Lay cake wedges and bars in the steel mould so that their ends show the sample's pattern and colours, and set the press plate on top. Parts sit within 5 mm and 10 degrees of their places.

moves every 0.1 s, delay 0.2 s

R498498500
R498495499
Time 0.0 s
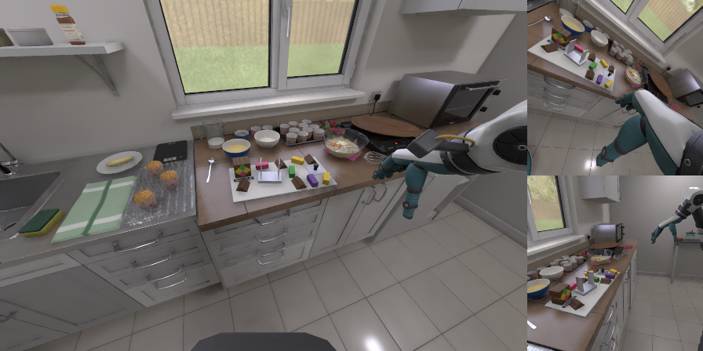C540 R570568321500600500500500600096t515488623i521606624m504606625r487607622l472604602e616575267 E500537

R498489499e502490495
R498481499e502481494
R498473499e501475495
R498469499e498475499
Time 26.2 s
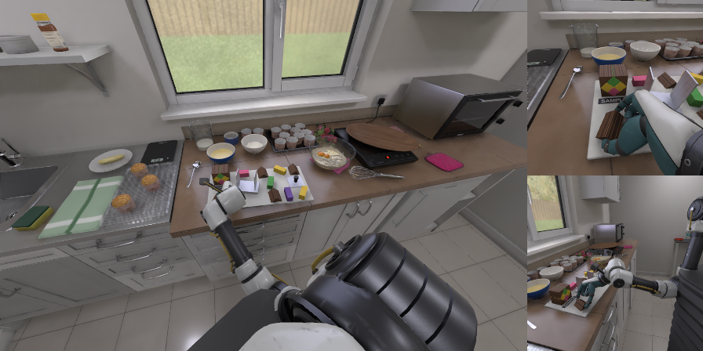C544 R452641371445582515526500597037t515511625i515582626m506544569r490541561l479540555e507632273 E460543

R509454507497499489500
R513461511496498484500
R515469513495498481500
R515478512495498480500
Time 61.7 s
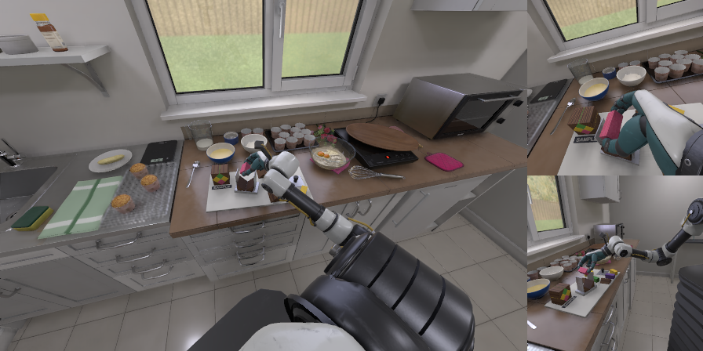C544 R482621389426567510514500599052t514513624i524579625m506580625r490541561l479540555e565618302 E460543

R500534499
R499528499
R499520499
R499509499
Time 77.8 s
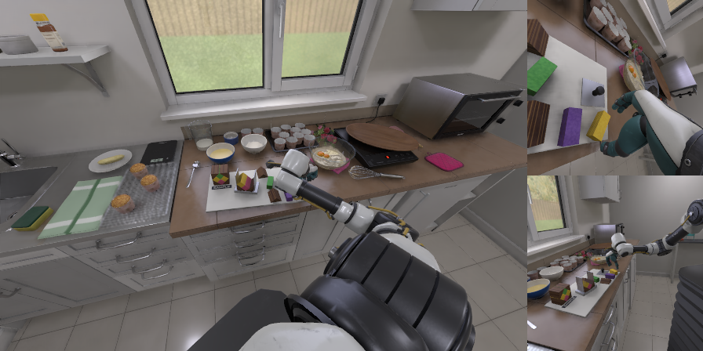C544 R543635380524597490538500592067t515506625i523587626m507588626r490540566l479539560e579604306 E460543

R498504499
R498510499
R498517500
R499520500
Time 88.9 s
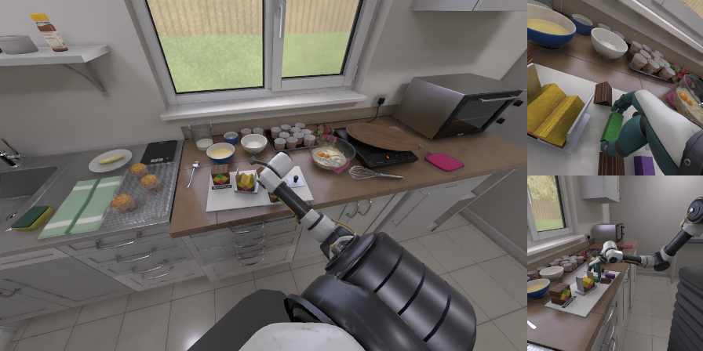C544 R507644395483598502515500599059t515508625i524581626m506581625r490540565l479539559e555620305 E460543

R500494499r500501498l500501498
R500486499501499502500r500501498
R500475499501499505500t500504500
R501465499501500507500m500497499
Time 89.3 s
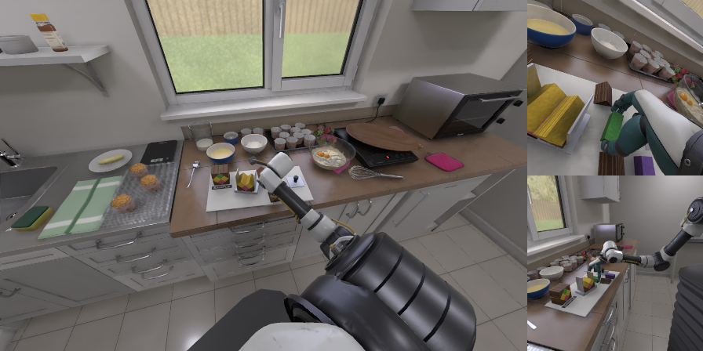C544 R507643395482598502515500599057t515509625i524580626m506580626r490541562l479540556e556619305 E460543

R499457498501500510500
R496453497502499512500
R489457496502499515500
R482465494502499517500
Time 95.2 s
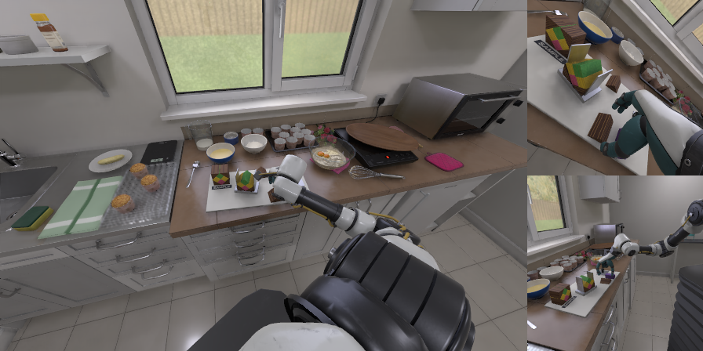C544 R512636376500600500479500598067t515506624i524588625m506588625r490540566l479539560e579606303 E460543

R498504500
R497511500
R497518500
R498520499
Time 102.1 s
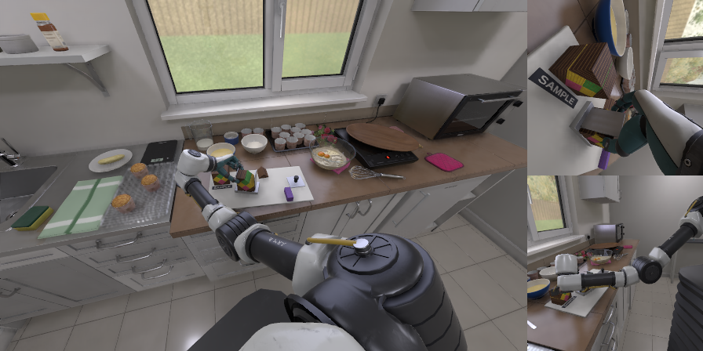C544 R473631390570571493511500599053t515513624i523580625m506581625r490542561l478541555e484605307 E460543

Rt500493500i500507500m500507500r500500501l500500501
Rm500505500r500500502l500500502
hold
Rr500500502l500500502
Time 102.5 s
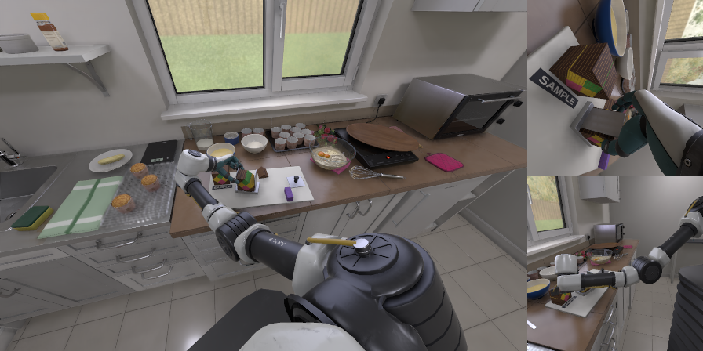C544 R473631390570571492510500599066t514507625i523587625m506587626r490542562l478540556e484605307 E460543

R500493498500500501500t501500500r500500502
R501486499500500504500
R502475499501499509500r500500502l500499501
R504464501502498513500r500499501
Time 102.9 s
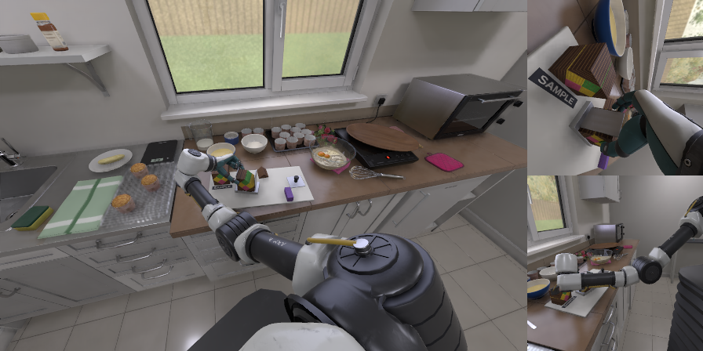C544 R473629390569572492511501599067t515506625i523588625m506588626r490542564l478540558e484605307 E460543

R510465505501497516500
R518475512501495518500r500499501l501499501
R526487519501493518500
R531497524501492517500
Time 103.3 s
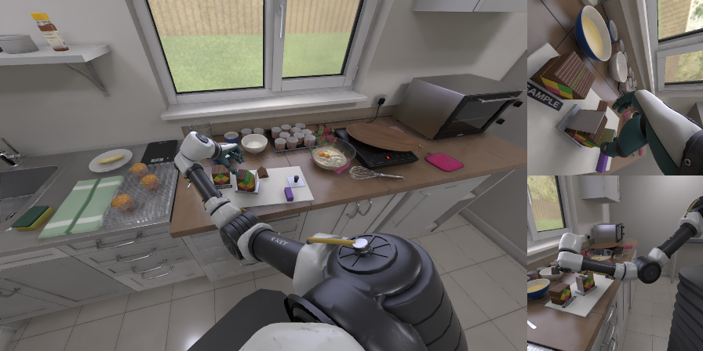C544 R475618392555584496507501600067t515506625i523588625m506588626r490541565l478539559e486606308 E460543

R533502527500491517500
R533504527500491517500
R532508525499491517500
R529514522499491517500
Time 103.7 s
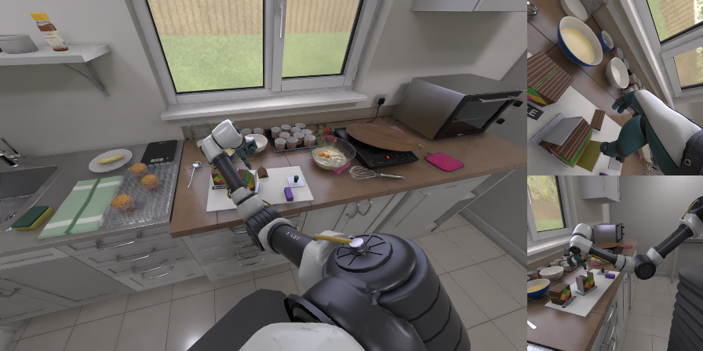C544 R486618402533594501495501600067t515506625i523588625m506588626r490540566l479539559e501610315 E460543

R524522518498491517500
R518530513498492516500
R511532507498494513500
R505527502499496509500
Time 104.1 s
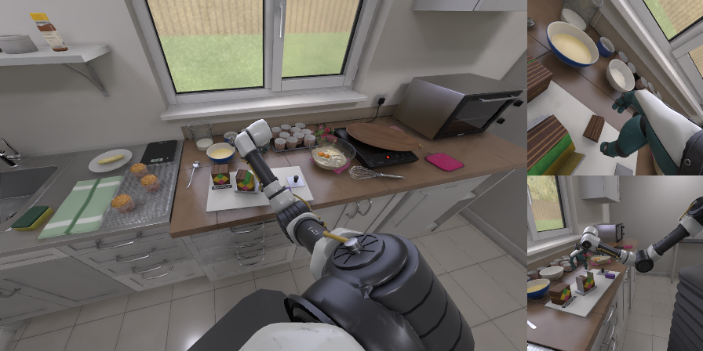C544 R496626412511599501483501599067t515506625i523588625m506588626r490540566l479539559e523611321 E460543

R500517499499498505500
hold
hold
R500498499
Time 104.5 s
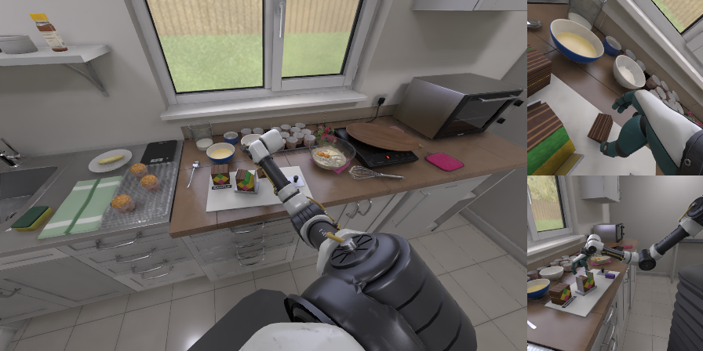C544 R497636413500600499478501598067t515506625i523588625m506588626r490540566l479539559e534613320 E460543

hold
R500499499
R500504499
R500510498
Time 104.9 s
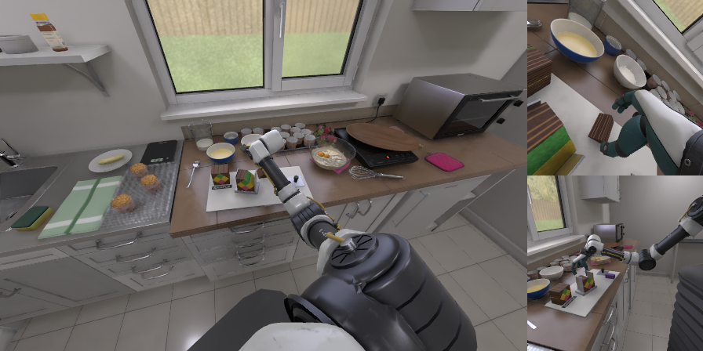C544 R498636413500600499478501598067t515506625i523588625m506588626r490540566l479539559e534613320 E460543

R500516499501500499500
R500518499
R500516499
R501511499
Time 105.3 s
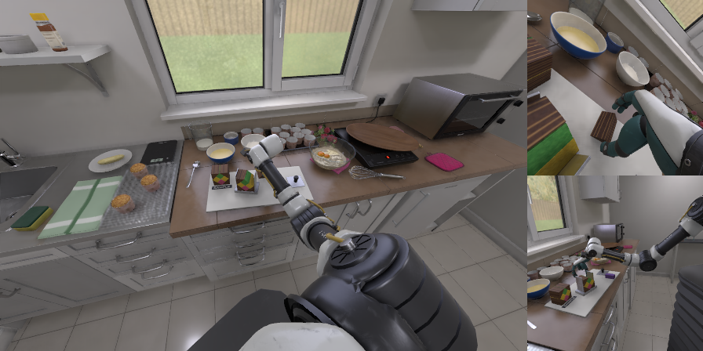C544 R498642413500600500478500598067t515506625i523588625m506588626r490540566l479539559e534614318 E460543

R500505498
hold
hold
R500498499
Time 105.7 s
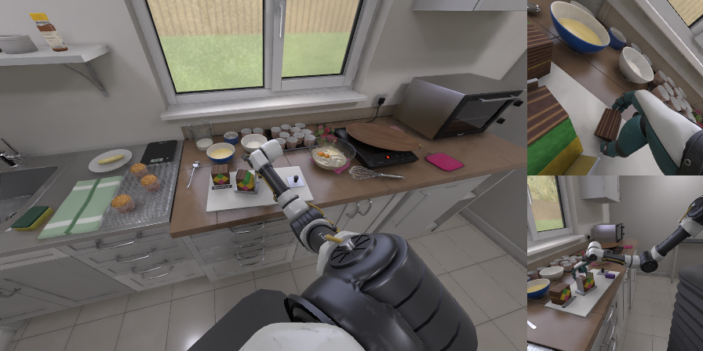C544 R498646413500600500478500598067t515506625i523588625m506588626r490540566l479539559e534615317 E460543

hold
Rt500504500i500495500m500495500
hold
Rt500504500i500495500m500495500
Rt500504500i500495500m500495500
Rt500499500i500495500m500495500
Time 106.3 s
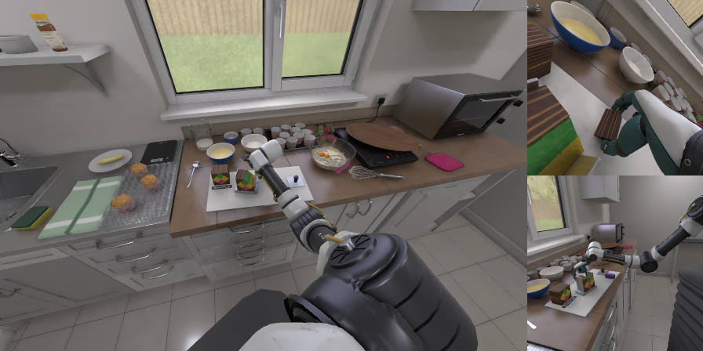C544 R498646413500600500478500598060t515509625i523583625m506584626r490540566l479539559e534615317 E460543

Rt500502500i500499500m500499500
Rt500505500m500500499r500500498l500501498
Rr500500497
R500494498500501501500t500506500i500499500m500498500l500500497
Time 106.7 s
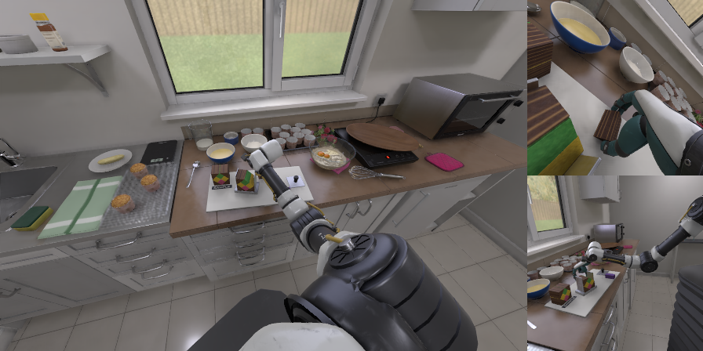C544 R498646413500600500478500598059t515508625i524581625m506581626r490540566l479539559e534615317 E460543

R500487498500502503500t500504500i500497500m500497500r500500497l500500498
R500475498499503506500l500501498
R501463497498504509500r499501498
R500456494498505513500t500504500
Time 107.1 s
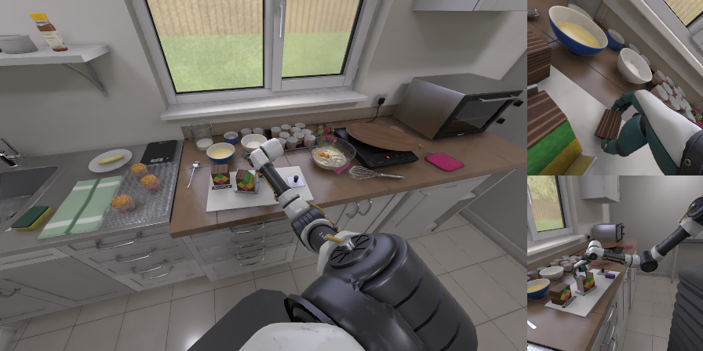C544 R498642413496600499480500598056t515510625i524581625m506582626r491540562l478540556e535614318 E460543

R498456488498506515500
R495460482498507517500
R493465477498507518500
R491472473498507518500
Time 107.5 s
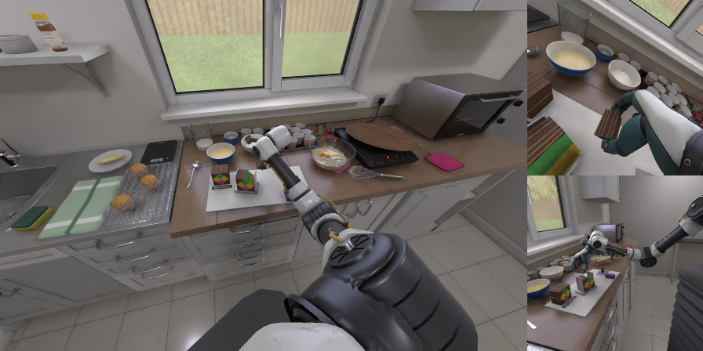C544 R496625409477597498489499599056t515511625i524581625m506581625r490541561l478540555e545611320 E460543

R489477470499507517500
R489482468499507517500
R489486469500507518500
R490491472500507518500
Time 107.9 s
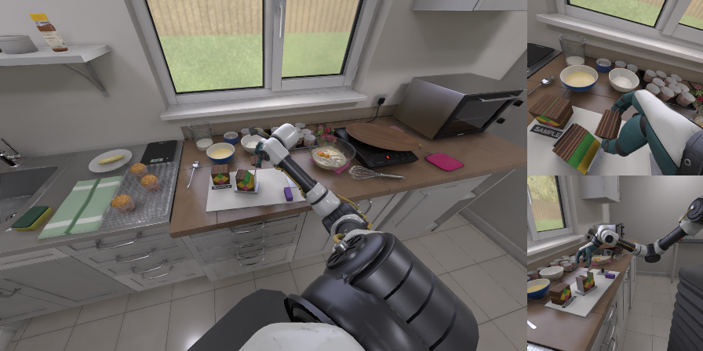C544 R492616398454589501499499600055t515511625i524581625m506581625r490541561l478540555e560609316 E460543

R491497476500507518500
R494503483500506516500
R496508490501505512500
R498508496501503508500
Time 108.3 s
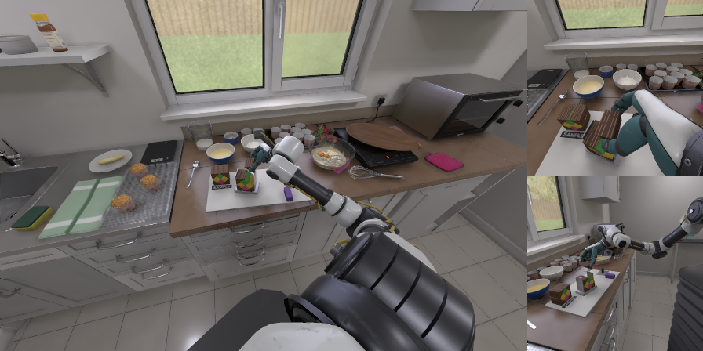C544 R488614389435576506509499600055t515511625i524581625m506581625r490541561l478540555e573606310 E460543

hold
hold
hold
Rt501504500i500497500m500497500
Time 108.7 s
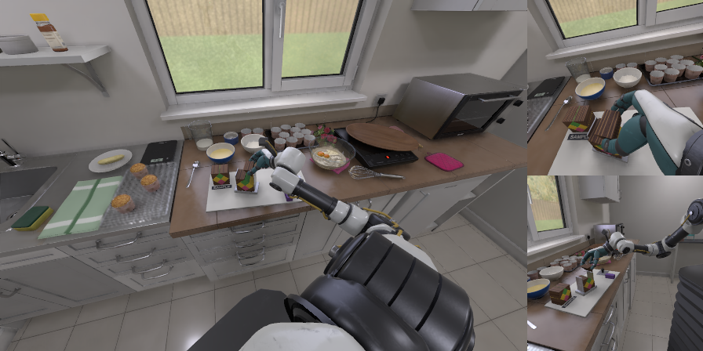C544 R487616389430571509512499599055t515511625i524581625m506581625r490541561l478540555e575607307 E460543

hold
R499499499
hold
R498499500
R498499500
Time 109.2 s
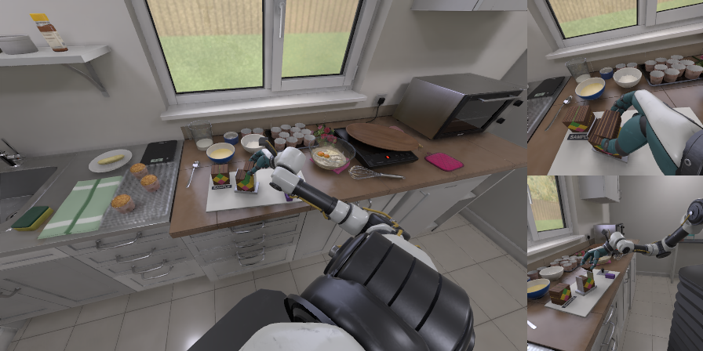C544 R487617389430571509512499599054t516511625i524580626m506580626r490541561l478540555e575607307 E460543

hold
hold
R499505499
R499513499
R499523499
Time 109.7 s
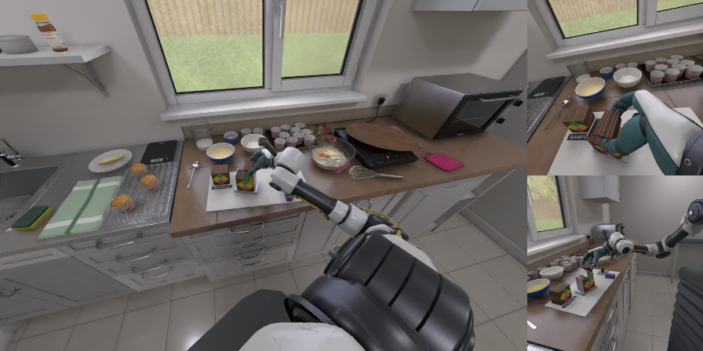C544 R487617389430571509512499599053t516511625i524579626m506580626r490541561l478540555e575608306 E460543

R500527500
R501524500t500505500
R503517499
R502508499
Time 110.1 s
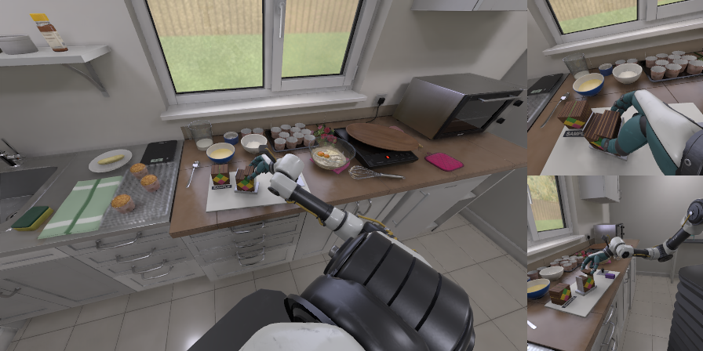C544 R487626389430571509512500599053t516512625i524579626m506579626r490541561l478540555e571614301 E460543

hold
hold
hold
hold
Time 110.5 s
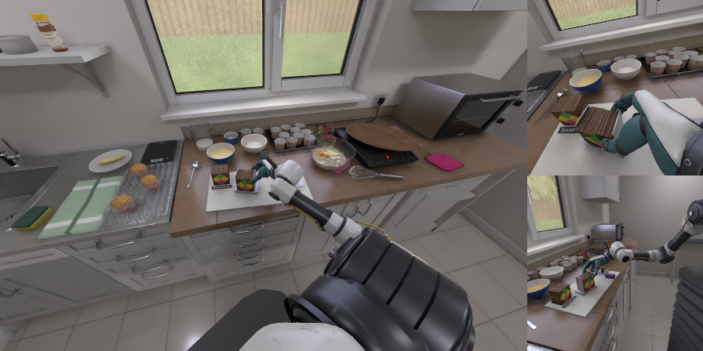C544 R488630389430571509512499599052t515512625i524579626m506580626r490541561l478540555e572614300 E460543

hold
R499498500
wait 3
Rt500502500i500499500m500499500
Rt500499500i500500501m500499500
Rt500498500i500502500m500502500
Rt500496500i500504500m500505500
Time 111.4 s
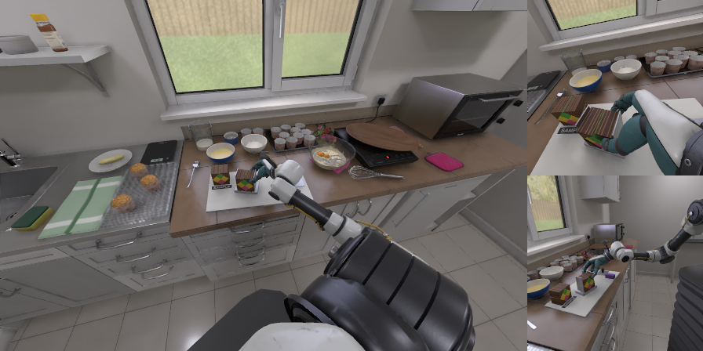C544 R488630389430571509512499599053t515512625i524580626m506580626r490541561l478540555e572614301 E460543

Rt500493500i500508500m500509500r500500501l500500501
Ri500506500m500507500r500500502l500499502
Rt500498499m500503499r500499503l501499503
Rr500499503l501499503
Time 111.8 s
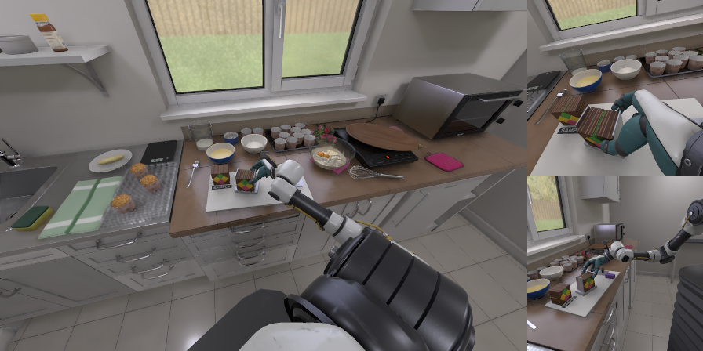C544 R488630389430571509512499599067t515506625i524587626m506588626r490541562l478540556e572614301 E460543

R498494499500500498500r500500502
R498486499499500495500r500500502
R499476500499501491500
R501468501498501486500
R509469502498502483500
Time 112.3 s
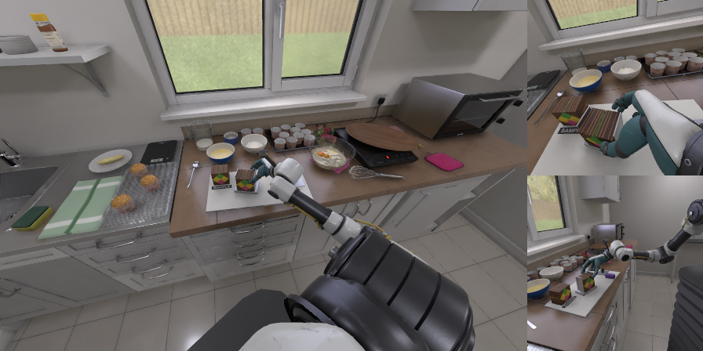C544 R488628389432573508512500599067t515506624i524587626m506588625r490540565l479539559e571614302 E460543

R522480504497503482500
R536495507497505482500
R545505509497506482500
R549510509497506482500
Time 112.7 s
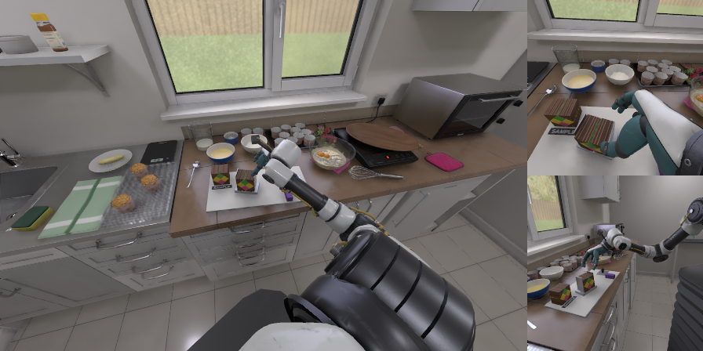C544 R495618390452587508515500599067t515506624i524587626m506588625r490540566l479539559e570607311 E460543

R549511510496506482500
R548511510496507483500
R548512510496507483500
R546514510496506483500
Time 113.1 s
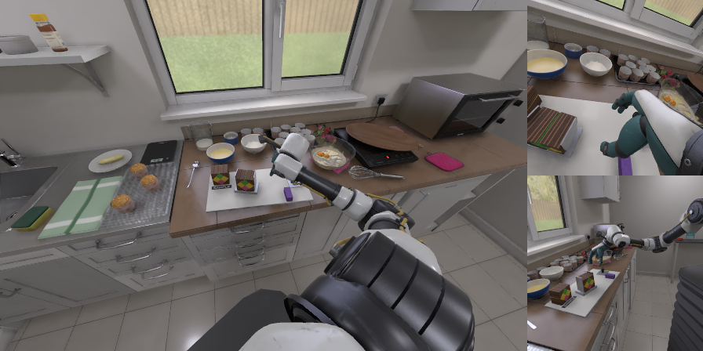C544 R515622395475597506524500597067t515506624i524587626m506588625r490540566l479539559e580596313 E460543

R541518509495505485500
R531520507496504489500
R517518503498503494500
R506513501500501497500
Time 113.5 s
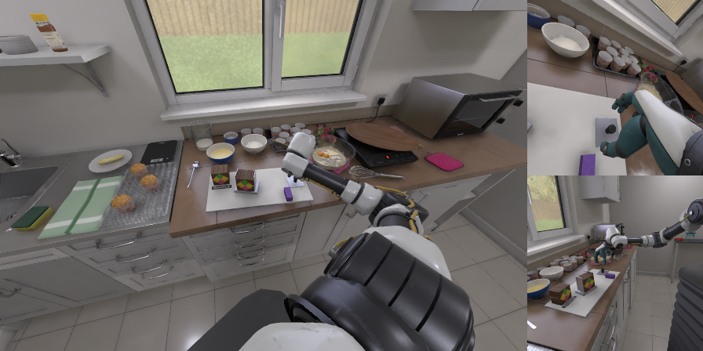C544 R534629399496600501532500595067t515506624i524587626m506588625r490540566l479539559e581594313 E460543

R500506499
hold
hold
hold
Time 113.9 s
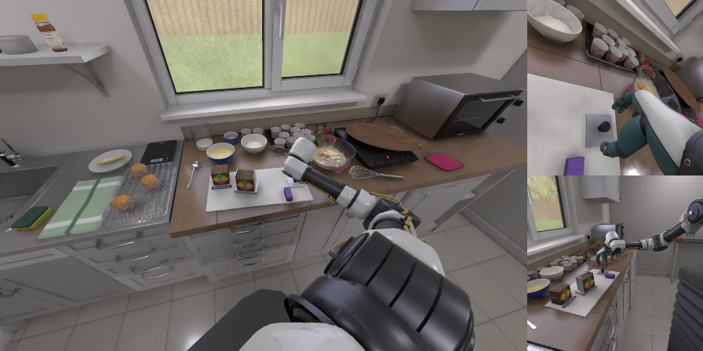C544 R537634399500600500533500594067t515506624i524587626m506588625r490540566l479539559e579598312 E460543

R499504500t500513500i500490499m500488500
R499510500
R499517499t500513500i500489499m500488500
R499519499t500505500i500493500m500494500
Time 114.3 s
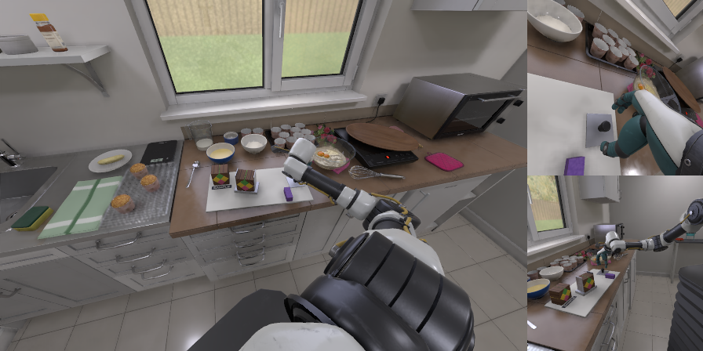C544 R537636399500600500533500594054t515512624i524582625m506581625r490540566l479539559e578600311 E460543

R499517499i500498500m500499500r500500499l500500499
R499512500t500501500i500497500m500496500r500500501l500500501
R499506500t500503500i500496500m500496500r500500501
Rt500504500
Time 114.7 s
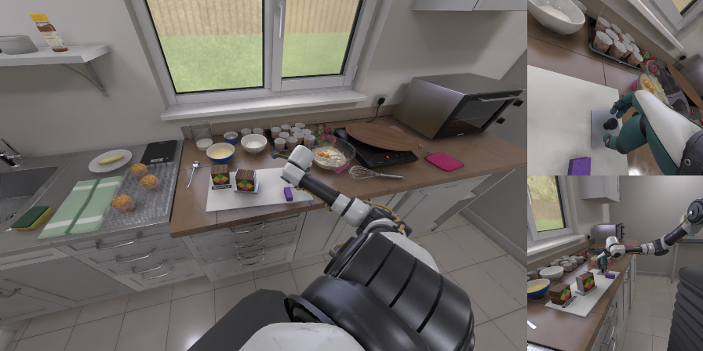C544 R537643399500600500533500594039t515520624i524574625m506574625r490540565l479539559e575605309 E460543

Rt500501500i500501500m500499500r500500499
Rt500504500i500499500m500498500r500500497l501500498
Rt500501500i500500501m500499500r500500499l500500499
Rt500503500i500498500m500499500r500500499l500500498
Rt499500500m500501500r500500501l500500501
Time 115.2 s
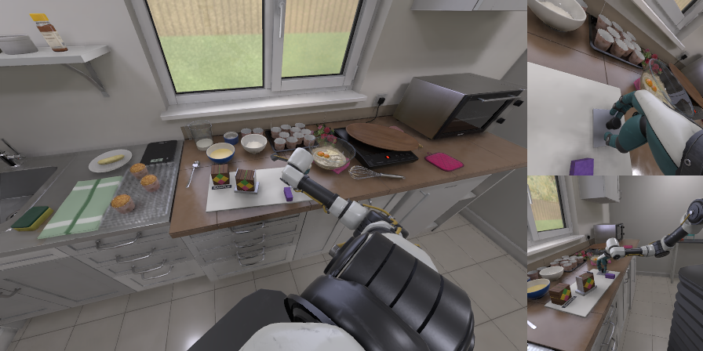C544 R537644399500600501533499594030t516525624i524571626m506569625r490540565l479539559e575606308 E460543

R500498499i500499500r500500501
Rt500499500
hold
hold
Rt500504500i500494500m500496500
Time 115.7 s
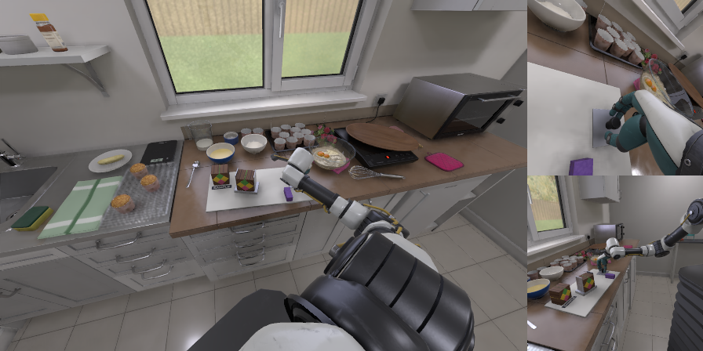C544 R538644399500600501533499594030t515524624i524570626m506570625r490540566l478539560e575605308 E460543

hold
Rt500504500i500494500m500496500
Rt500504500i500494500m500495500
Rt500504500i500494500
Rt500504500i500494500m500495500
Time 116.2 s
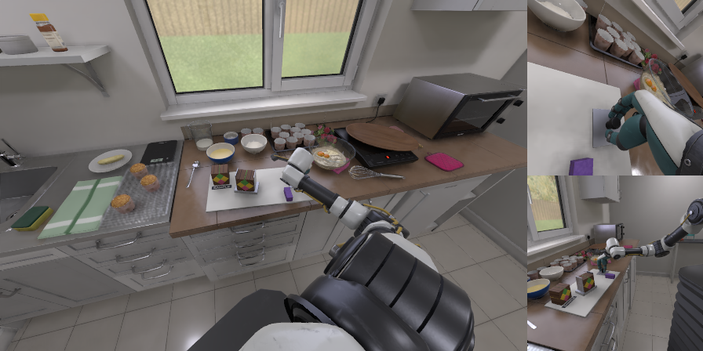C544 R538644399500600501533499594019t515529624i524562626m506564625r490540566l478539560e575605308 E460543

Rt500504500i500498499m500495500
Rt500499500m500495500
Rt500502499i499497499m500500499
Rt500507498i499494499m500499499r500500499l501500499
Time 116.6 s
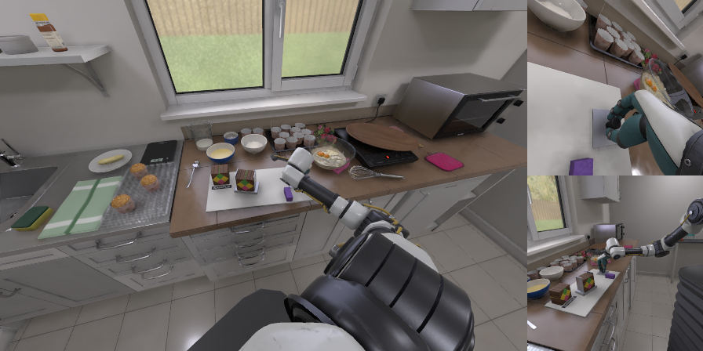C544 R538644399500600500533500594013t515531625i524559625m506559626r490540566l478539560e575606308 E460543

Rt501513496i499493498m500497498r500500497l501500497
Rt501514496i499493498m500495498
Rr500500497l501500497
Ri498493498r500500497l501500498
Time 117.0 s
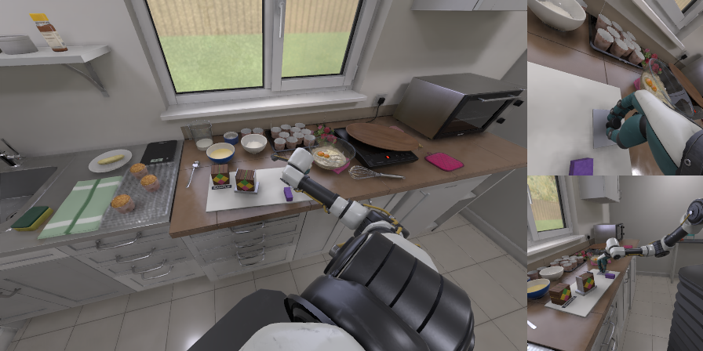C544 R538644399500600501533500594010t515533624i524557625m506559625r490540563l479539557e575606308 E460543

Rl501500498
Rr500500497l500500498
R499494499500501500500
R499486499500502500500r500501497l500500498
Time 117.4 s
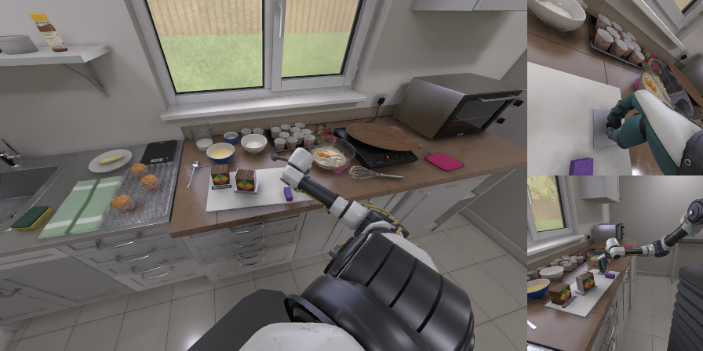C544 R538644399500600501533499594010t515533624i524557626m506559625r490540560l479539555e575606308 E460543

R494475498500504501500
R486464497501506502500
R473460495501507503500t502511497m499494498r500501499l500501499
R461464492501507502500
